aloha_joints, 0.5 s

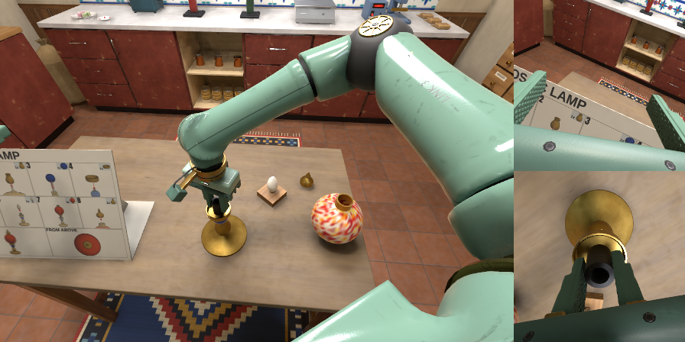R joints 104 21 -119 99 115 -75 145, 453 -90 159, 0 0 -100, 76 65 0, 27. L joints 68 61 -64 107 30 -44 -106, 645 295 358, 96 -16 -25, -16 -99 1, 110. Torso joints 363. Base. Camera 128 -36 619, 61 -30 -74, -44 -90 0
[1.184, 1.068, -1.123, 1.872, 0.517, -0.768, -1.844, 1.00, 1.818, 0.372, -2.071, 1.723, 2.013, -1.308, 2.530, 0.25, 0.363, 0.000, 0.000, 0.000]

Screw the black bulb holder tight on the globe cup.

[1.182, 1.068, -1.123, 1.871, 0.515, -0.765, -1.843, 1.00, 1.842, 0.359, -2.104, 1.725, 2.023, -1.274, 2.701, 0.38, 0.364, 0.000, 0.000, 0.000]
